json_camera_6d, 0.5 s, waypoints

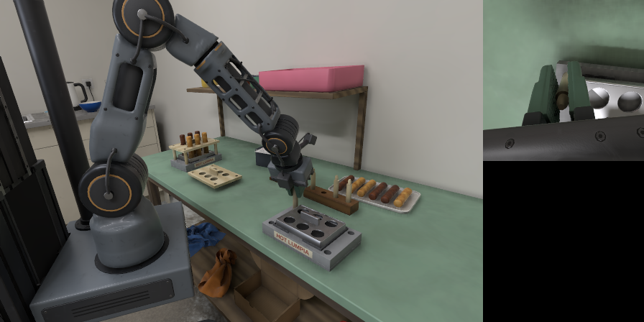R 147 74 708, 32 70 64, 82 14 -56, 13. Base. Camera 1155, -7 -94 -34
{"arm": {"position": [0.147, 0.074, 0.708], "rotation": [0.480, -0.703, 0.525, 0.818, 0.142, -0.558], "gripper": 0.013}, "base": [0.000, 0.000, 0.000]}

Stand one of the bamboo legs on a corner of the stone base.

{"arm": {"position": [0.148, 0.086, 0.713], "rotation": [0.483, -0.702, 0.523, 0.816, 0.143, -0.561], "gripper": 0.000}, "base": [0.000, 0.000, -0.001]}
